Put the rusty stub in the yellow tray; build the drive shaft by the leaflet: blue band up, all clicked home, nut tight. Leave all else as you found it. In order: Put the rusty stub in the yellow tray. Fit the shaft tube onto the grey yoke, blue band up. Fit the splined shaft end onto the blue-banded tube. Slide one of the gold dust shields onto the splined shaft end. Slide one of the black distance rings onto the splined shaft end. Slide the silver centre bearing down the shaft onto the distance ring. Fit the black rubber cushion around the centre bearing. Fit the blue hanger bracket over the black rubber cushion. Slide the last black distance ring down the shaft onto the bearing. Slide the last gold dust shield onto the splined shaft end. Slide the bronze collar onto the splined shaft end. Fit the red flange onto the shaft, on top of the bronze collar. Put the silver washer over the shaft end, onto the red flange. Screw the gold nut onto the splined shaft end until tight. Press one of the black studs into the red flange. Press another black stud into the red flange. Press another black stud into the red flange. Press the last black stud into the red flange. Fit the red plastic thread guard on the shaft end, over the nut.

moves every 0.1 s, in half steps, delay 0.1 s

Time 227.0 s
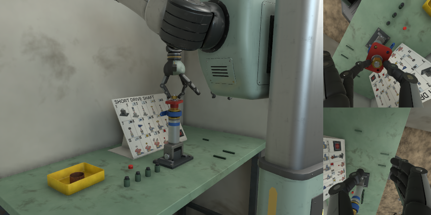C509 R579533564500600500590500457063t500459644i523540646m500540646r477539647e647437547 L517527524501600499400501501028t500524645i523397629m500478646r477398630e469432471

L498498498500390502500e500502502
L500498498500392500500e502496500
L500498496498392500500
L498498496498392502500e498506502
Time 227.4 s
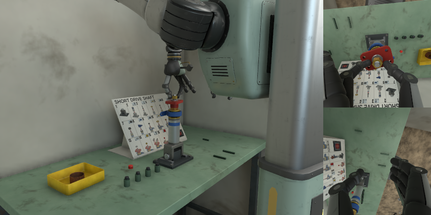C509 R579533564500600500590500457063t500459644i523540646m500540646r477539647e647437547 L517527524501600499432500427028t500524645i523397629m500478646r477398630e468432471

L498500498500394502500e504498500
L500498498500430500500
L500498496500470500500
hold
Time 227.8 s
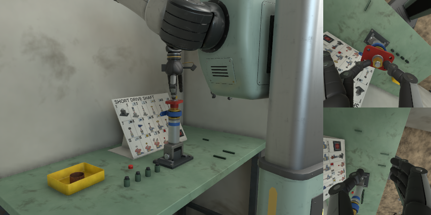C509 R579533564500600500590500457063t500459644i523540646m500540646r477539647e647437547 L517527524501600499488499401028t500524645i523397629m500478646r477398630e468432471

hold
Lt500499500m500501500
Lt500496500m500504500
Lt500495500
Lm500504500
Lt500497499m500504499
